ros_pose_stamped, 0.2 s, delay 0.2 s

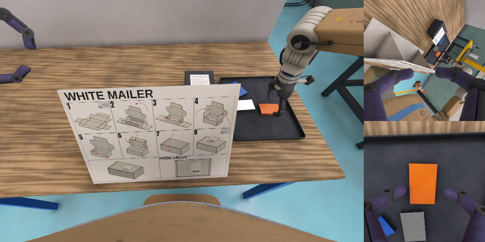R 481 -353 33, -1 -14 -99, -100 3 0, 59, tips 0 -38 138, 0 38 138. L 367 295 330, 27 -67 -69, 62 -43 66, 32, tips 0 25 130, 0 -24 130. Base. Head 0 57. Camera 93 1 536, 54 0 -84, 0 -100 0
right_pose: {position: {x: 0.4811, y: -0.3525, z: 0.0335}, orientation: {x: 0.695, y: -0.716, z: 0.049, w: 0.051}}
right_gripper: {position: 0.0589}
right_thumb: {thumb_x: 0.0000, thumb_y: -0.0376, thumb_z: 0.1376}
right_index: {index_x: 0.0000, index_y: 0.0380, index_z: 0.1381}
left_pose: {position: {x: 0.3671, y: 0.2953, z: 0.3301}, orientation: {x: 0.845, y: 0.362, z: -0.006, w: 0.394}}
left_gripper: {position: 0.0322}
left_thumb: {thumb_x: 0.0000, thumb_y: 0.0247, thumb_z: 0.1301}
left_index: {index_x: 0.0000, index_y: -0.0241, index_z: 0.1301}
base: {forward: 0.0000, left: 0.0000, turn_left: 0.000}
head: {pan: 0.001, tilt: 1.002}

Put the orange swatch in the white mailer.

right_pose: {position: {x: 0.4831, y: -0.3532, z: 0.0249}, orientation: {x: 0.701, y: -0.709, z: 0.053, w: 0.047}}
right_gripper: {position: 0.0591}
right_index: {index_x: 0.0000, index_y: 0.0380, index_z: 0.1383}
left_pose: {position: {x: 0.3675, y: 0.2953, z: 0.3303}, orientation: {x: 0.845, y: 0.362, z: -0.006, w: 0.394}}
left_gripper: {position: 0.0324}
left_thumb: {thumb_x: 0.0000, thumb_y: 0.0255, thumb_z: 0.1303}
left_index: {index_x: 0.0000, index_y: -0.0242, index_z: 0.1300}
base: {forward: 0.0000, left: 0.0001, turn_left: 0.000}
